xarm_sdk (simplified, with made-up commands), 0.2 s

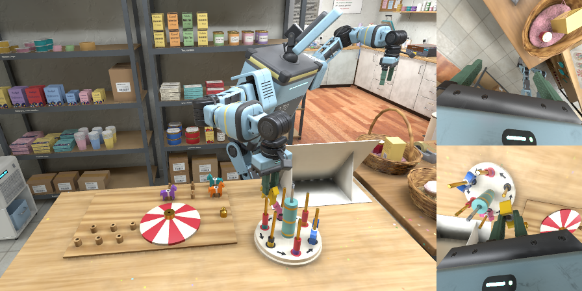R 422 -616 236, -2 0 -100, -31 -95 0, 18. L 422 418 380, 0 0 -100, 0 -100 0, 110. Base. Camera 807 -1224 727, -63 64 -44, 72 69 -2
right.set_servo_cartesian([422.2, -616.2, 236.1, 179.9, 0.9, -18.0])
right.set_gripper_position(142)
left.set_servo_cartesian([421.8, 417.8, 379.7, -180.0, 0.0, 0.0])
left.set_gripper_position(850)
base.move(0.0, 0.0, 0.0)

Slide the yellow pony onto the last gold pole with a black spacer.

right.set_servo_cartesian([446.9, -616.0, 219.8, 179.5, 0.5, -12.2])
right.set_gripper_position(0)
left.set_servo_cartesian([421.6, 417.8, 379.7, -180.0, 0.0, 0.0])
